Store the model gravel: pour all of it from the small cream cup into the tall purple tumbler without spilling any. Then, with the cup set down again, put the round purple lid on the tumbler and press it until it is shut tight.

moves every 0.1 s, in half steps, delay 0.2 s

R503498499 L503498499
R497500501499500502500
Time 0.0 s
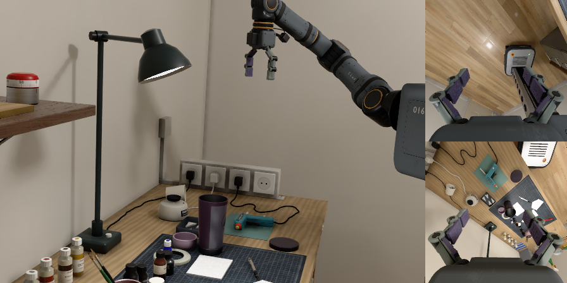C510 R535522679500600500550500414106e599502713 L623563490500600500450500586106e699482508

R478504505494502506500
R442512512486506515500
R399526527475510524500
R356542545469516532500
R323564573468522541500
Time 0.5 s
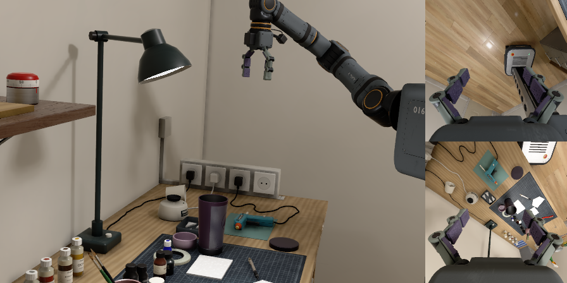C510 R531523679497600497549498413106e597503713 L623563489500600500450500586106e699482508

R307590605472530546500
R308624640479536546500
R328658667490542541500
R360690688503544535500
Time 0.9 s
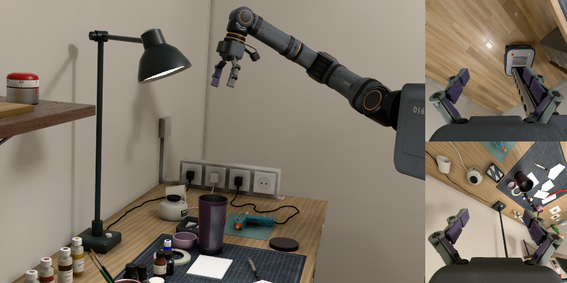C510 R502533691474594479540490409106e589515713 L623563489500600500450500586106e699482508

R404710691514544526500
R447714680522538517500
R485700658528532509500
R510668624527524503500
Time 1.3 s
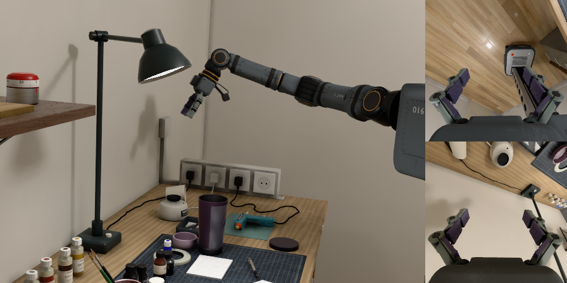C510 R476565722451586485518493402106e581535711 L623563490500600500450500586106e699483508

R521622588522518500500
R519570551514510500500
R512528522
R506506506
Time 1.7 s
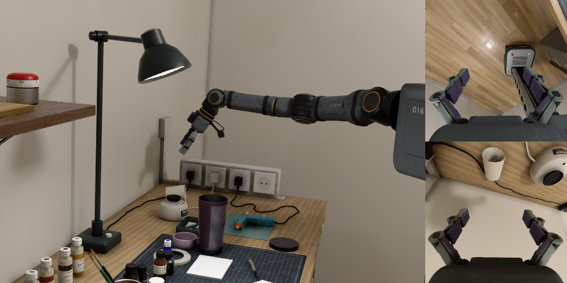C510 R474595744447585503503505400106e578548708 L623562490500600500450500586106e699483508

hold
hold
hold
hold
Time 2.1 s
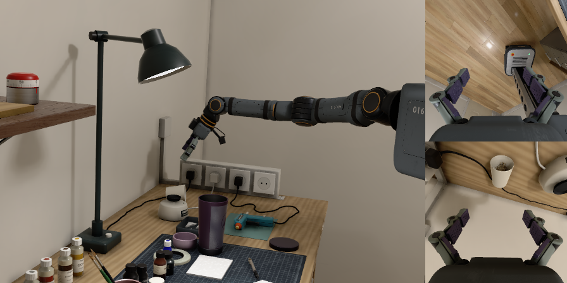C510 R476601748448585508501510400106e579549708 L623563490500600500450500586106e699482508

L504500501
R504502498e500506500 L504506501e497506501
R504516498e500520500 L503520499e497518501
R504534498e500538500 L503536499e497534501
R503552499e499552497 L503552499e497548498
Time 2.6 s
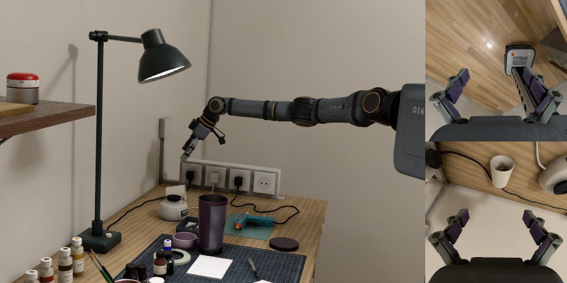C510 R476602748448585508500510401106e579549708 L623563490500600500450500586106e699483508

R503560499e498558496 L503560499e499556494
R503556499e499556497 L503558499e498554496
R503548499e498552499 L504554498e498552499
R504544501e500550500 L504550498e497548501
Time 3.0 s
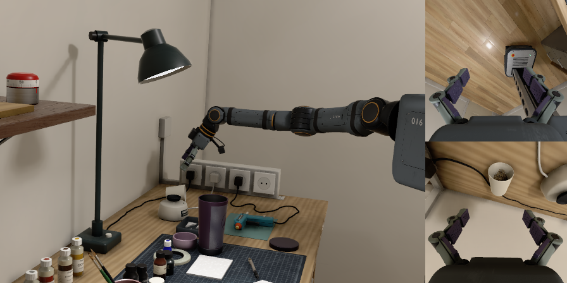C510 R476612748448585508500510400106e578557708 L623573490500600500450500586106e699490507

R504544501e500550500 L504548498e497548501
R503546499e500550500 L503546499e498546503
R504542498e500550500 L503544499e498546503
R504532498e502542504 L503534499e499540509
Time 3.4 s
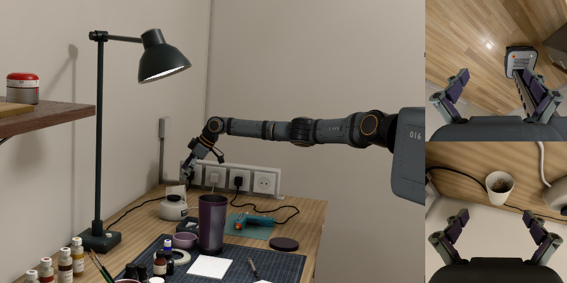C510 R476620748448585508500510401106e578566707 L623581490500600500450500586106e699500507

hold
R503502499
hold
hold
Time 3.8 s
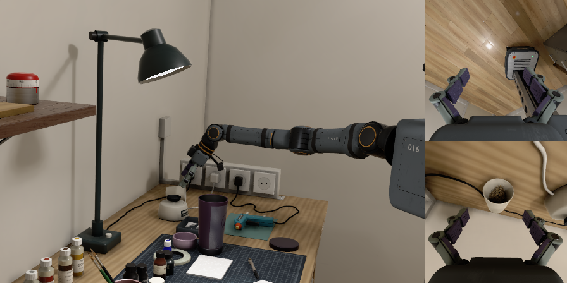C510 R476626748448585508500510400106e579574708 L623588490500600500450500586106e699507508

L503502499
hold
R504498498500502500482
R501504498501502503500
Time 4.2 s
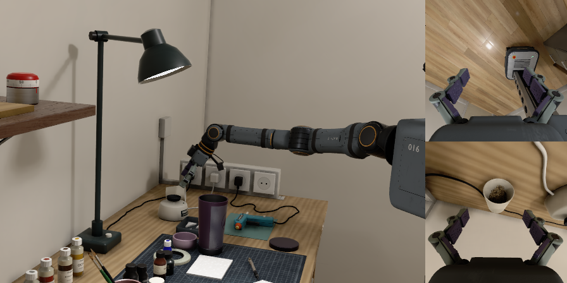C510 R476626748448585508500510401106e578574708 L623588490500600500450500586106e699507508

R499512497500500507500
R498528499500500514500
R497538498501500520500
R497544498502500523500
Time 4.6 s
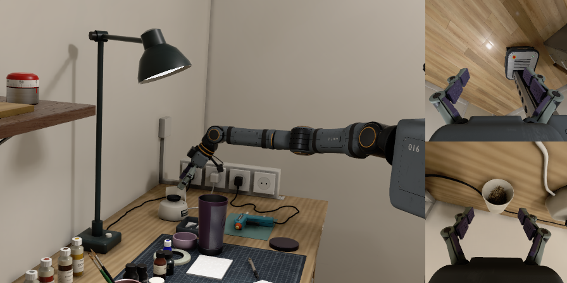C510 R475628748446584509500510401088e579574708 L623588490500600500450500586106e699507508

R496544499500500522500
R497534501500500519500
R499524502498502513500
R501510503
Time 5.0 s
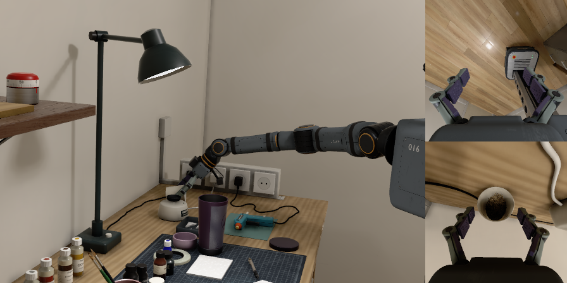C510 R474636748435576509498510401088e583573712 L623588490500600500450500586106e699507508

R504504501501500503500
R504498501
hold
hold
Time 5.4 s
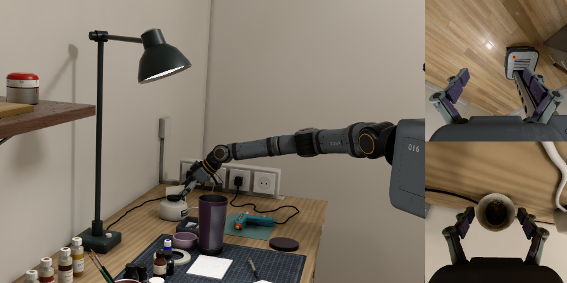C510 R474639748432573509497510401088e584576712 L623588490500600500450500586106e699507508

hold
hold
R503496499500500500471
hold
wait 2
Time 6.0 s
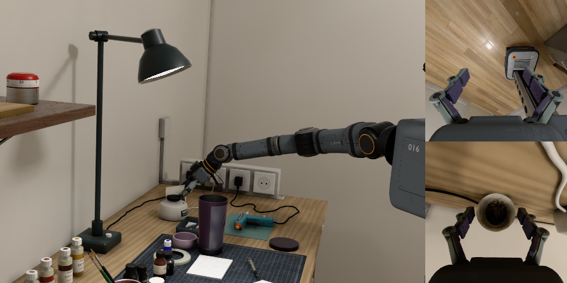C510 R474639749432573509497510401088e584575712 L623588490500600500450500586106e699507508

hold
hold
hold
R504498498500500500495
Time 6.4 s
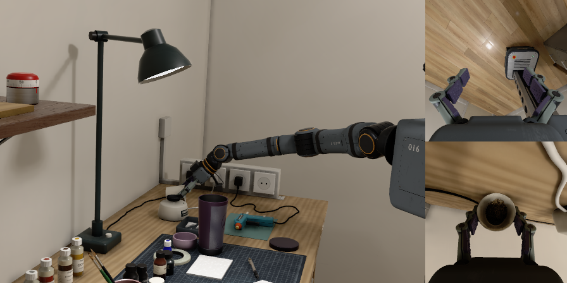C510 R474639749432573509497510401063e584576712 L623588490500600500450500586106e699507508

hold
hold
hold
R503498499
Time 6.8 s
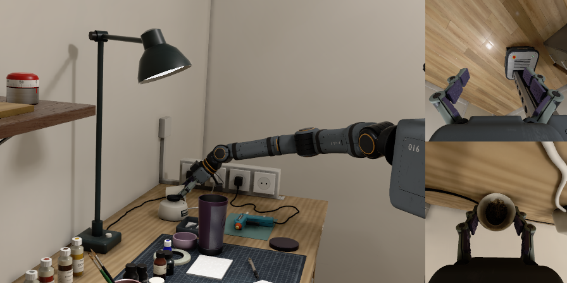C510 R474639749432573510497510401062e584575712 L623588490500600500450500586106e699507508

hold
hold
hold
R502494497503498499500
R503488495504494498500
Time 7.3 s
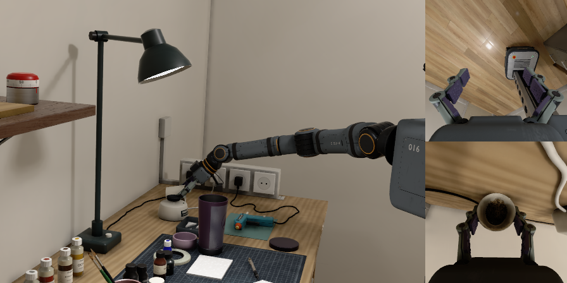C510 R474639749432573509497510401062e584576712 L623588490500600500450500586106e699507508

R501482491509488494500
R500476488513482492500
R498472484518476490500
R499470483521472490500
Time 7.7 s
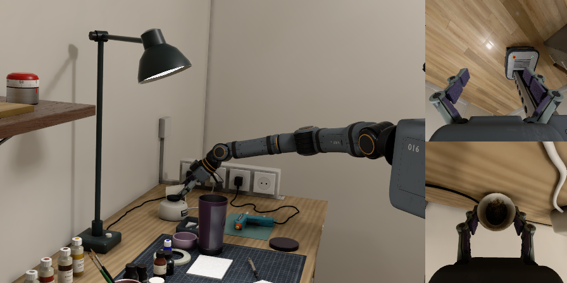C510 R474638748434574509502514401062e584574712 L623588490500600500450500586106e699507508

R496468481522470488500
R497468479525468488500
R496466476525466488500
R499464476525464488500
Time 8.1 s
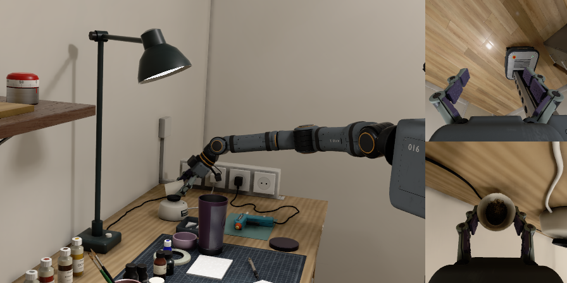C510 R473633745438578508520525405062e583573711 L623588490500600500450500586106e699507508

R500460474522464488500
R500458474522466488500
R500454471522466488500
R501454469522464488500
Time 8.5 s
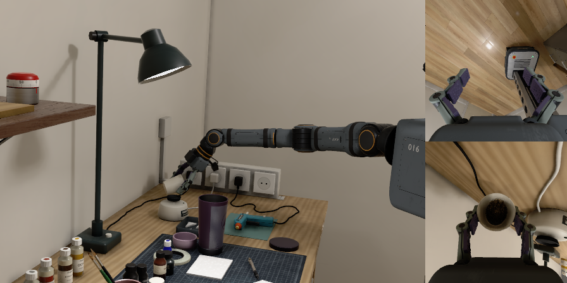C510 R472627740443582506543536417062e581572710 L623588490500600500450500586106e699507508

R503450466522464488500
R504448462521462490500
R504444457519462489500
R507442452519462489500
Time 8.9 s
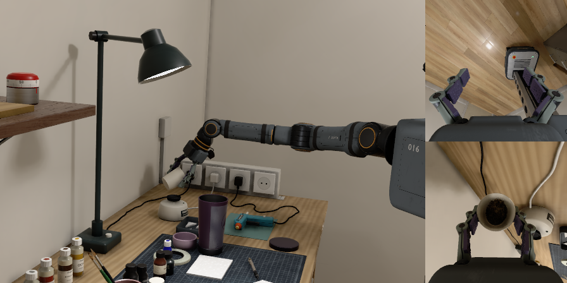C510 R471619735448585506562543435062e580571709 L623588490500600500450500586106e699507508

R507440445517462489500
R511438440515460491500
R513438429513460492500
R514438423512458493500
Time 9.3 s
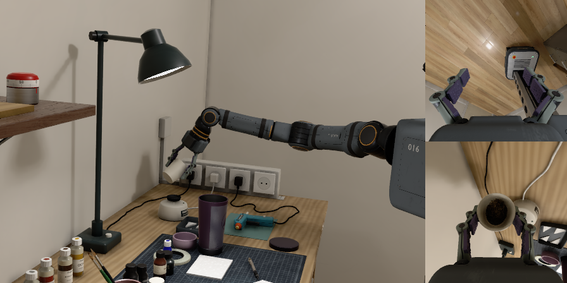C510 R472609726452588504578545457062e578570709 L623588490500600500450500586106e699507508

R518440414509458494500
R521442406506456494500
R525446399506456494500
R528450394503456495500
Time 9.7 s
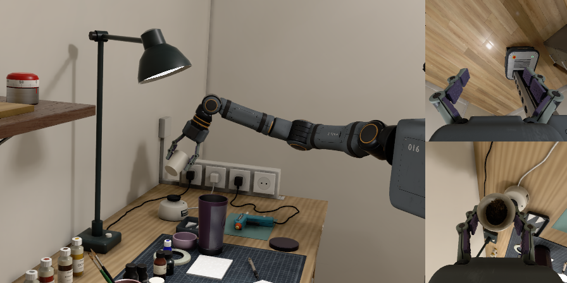C510 R474598712456590499588543482062e577569708 L623588490500600500450500586106e699507508

R532454392501456496500
R536460390499456497500
R540464388498454499500
R541468386497454498500
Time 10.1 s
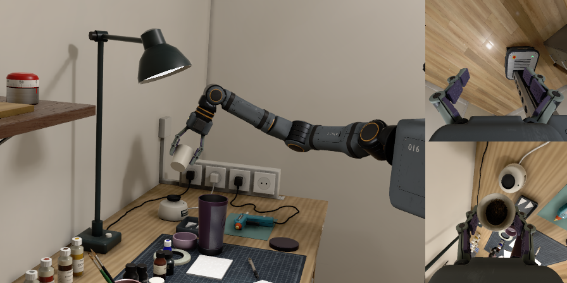C510 R478591696460591492591541505062e576570706 L623588490500600500450500586106e699507508

R546472386497454498500
R547476388496456499500
R551480390496456499500
R553482394494456501500
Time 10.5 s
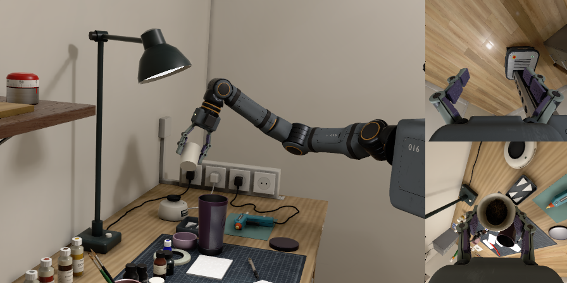C510 R485584674465591480586540533062e574572704 L623588490500600500450500586106e699507508

R555486395494454501500
R556490396495454504500
R557494399495454504500
R557496401494456506500
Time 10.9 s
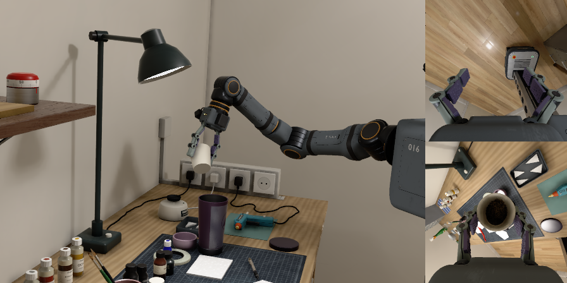C510 R494581656471591470573542554062e572575702 L623588490500600500450500586106e699507508

R558500404494456506500
R557504406495456508500
R557512409493456510500
R555516412493458510500
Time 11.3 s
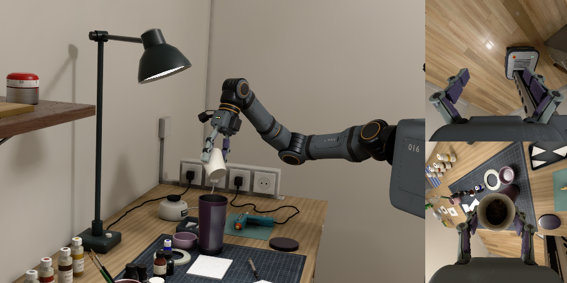C510 R504581638477589461554545571062e570579698 L623588490500600500450500586106e699507508

R551522419493462510500
R544522426492466512500
R536522442493472510500
R527518458495480508500
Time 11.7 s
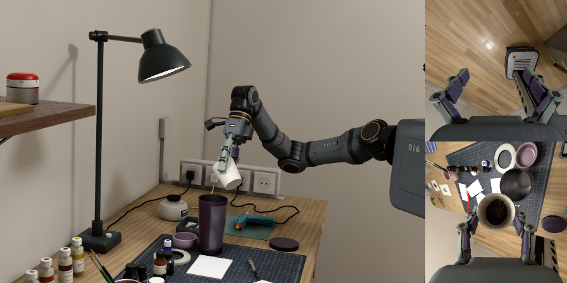C510 R513584623481586453532551580062e569585694 L623588490500600500450500586106e699507508

R515512477497488505500
R508504491
hold
hold
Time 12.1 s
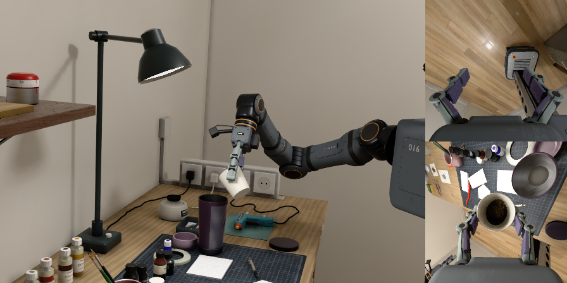C510 R517587615483584449519554582062e570590692 L623588489500600500450500586106e699507508

R502498501
hold
hold
hold
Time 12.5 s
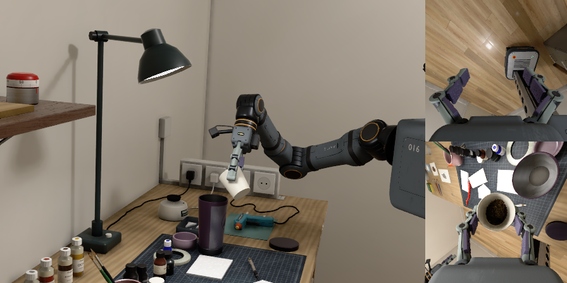C510 R517587615483584448519554582062e570590692 L623588489500600500450500586106e699507508

hold
R504496501
R506496502
hold
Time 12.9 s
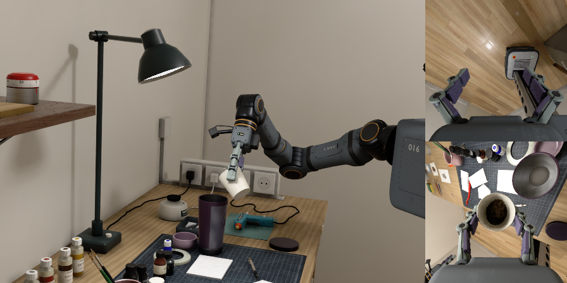C510 R517587615483584448519554582062e570590692 L623588489500600500450500586106e699507508

hold
hold
R499500504494500494500
R498502506489500488500
R493506510480500480500
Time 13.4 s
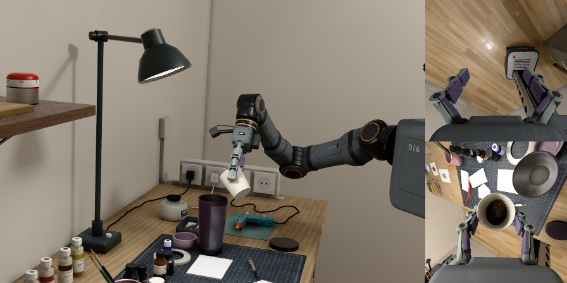C510 R518587615483584448519554582062e570590692 L623588489500600500450500586106e699507508

R492506512473500475500
R487506516470500473500
R487504516468500472500
R487504516468500469500
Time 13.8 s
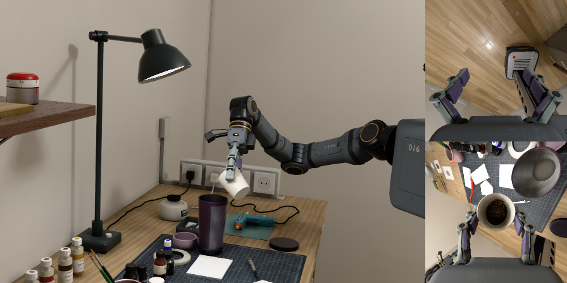C510 R516588616492580440525560576062e572587697 L623588489500600500450500586106e699507508

R488502514468502469500
R488502514469502470500
R491500513469502470500
R491500513469500470500
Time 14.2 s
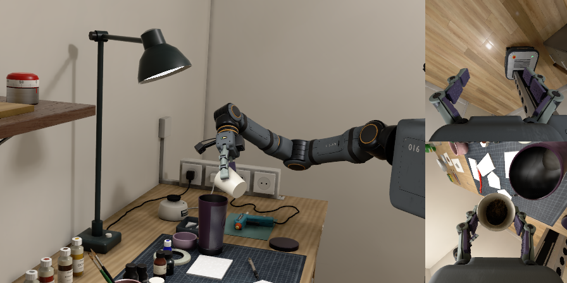C510 R514590619506566425537568563062e574585700 L623588490500600500450500586106e699507508

R492500512471500471500
R491500511471500474500
R493500510475500476500
R493498510477500477500
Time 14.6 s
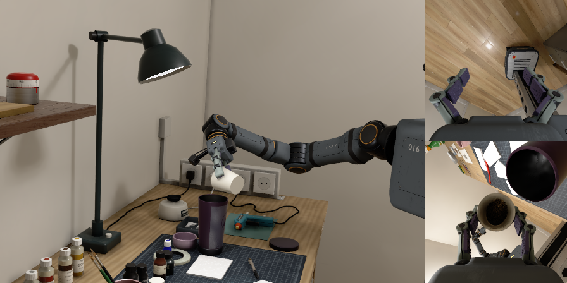C510 R511590622516548414551571549062e574588699 L623588490500600500450500586106e699507508

R496496509478500479500
R496496507478500479500
R496496507480500480500
R495496508480500480500
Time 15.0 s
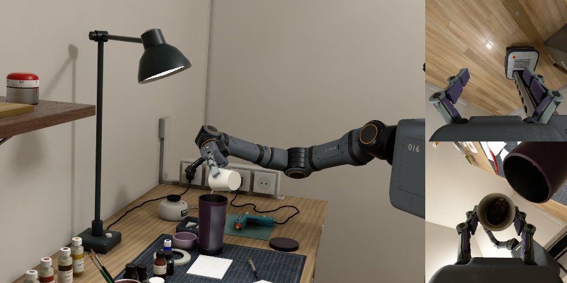C510 R510590623522534408560569540062e574591696 L623588490500600500450500586106e699507508

R495496508479500481500
R495498508477500480500
R495498508477500480500
R495498508480500480500
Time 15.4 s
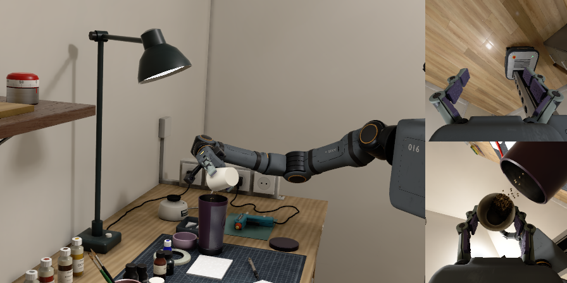C510 R508590625525516405570565530062e573594693 L623588490500600500450500586106e699507508

R496498507482500481500
R497498505484500485500
R498498503487500487500
R501498503
